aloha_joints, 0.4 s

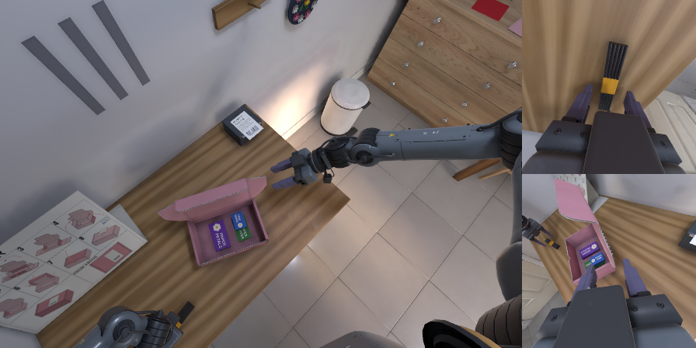R joints 67 58 -116 97 -5 22 61, 444 -168 201, 18 81 -56, 93 -32 -17, 50. L joints 15 57 -73 111 -59 -53 68, 163 298 47, -9 15 -98, -86 -51 0, 60. Torso joints 579. Base. Camera 212 -21 926, 34 -14 -93, -38 -93 0
[0.254, 0.991, -1.283, 1.934, -1.028, -0.927, 1.185, 0.63, 1.177, 1.013, -2.017, 1.694, -0.091, 0.386, 1.068, 0.53, 0.579, 0.000, 0.000, 0.000]

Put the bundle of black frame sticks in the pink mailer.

[0.235, 0.960, -1.313, 1.834, -0.889, -0.910, 1.058, 0.37, 1.177, 1.013, -2.017, 1.694, -0.091, 0.386, 1.068, 0.53, 0.579, 0.000, 0.000, 0.000]
